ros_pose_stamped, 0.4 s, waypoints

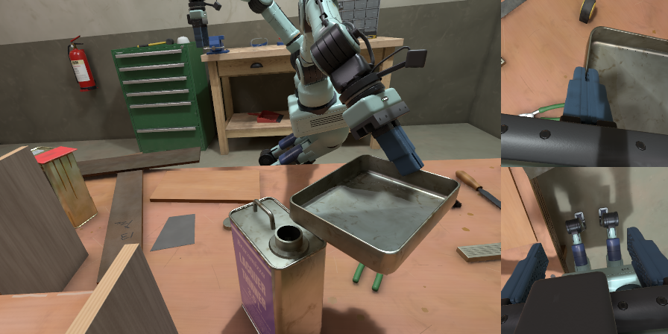R 363 3 486, 0 0 -100, 0 -100 0, 94. L -157 847 312, -47 48 -74, 72 70 0, 2. Camera 41 1247 520, 12 -89 -45, -99 -9 -8
right_pose: {position: {x: 0.3635, y: 0.0035, z: 0.4863}, orientation: {x: -1.000, y: 0.000, z: 0.000, w: 0.000}}
right_gripper: {position: 0.0940}
left_pose: {position: {x: -0.1569, y: 0.8466, z: 0.3118}, orientation: {x: -0.363, y: -0.861, z: -0.139, w: 0.329}}
left_gripper: {position: 0.0024}

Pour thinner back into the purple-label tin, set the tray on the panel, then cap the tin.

right_pose: {position: {x: 0.3635, y: 0.0031, z: 0.4862}, orientation: {x: -1.000, y: 0.000, z: 0.000, w: 0.000}}
left_pose: {position: {x: -0.1536, y: 0.8550, z: 0.3098}, orientation: {x: -0.366, y: -0.858, z: -0.144, w: 0.329}}
left_gripper: {position: 0.0001}
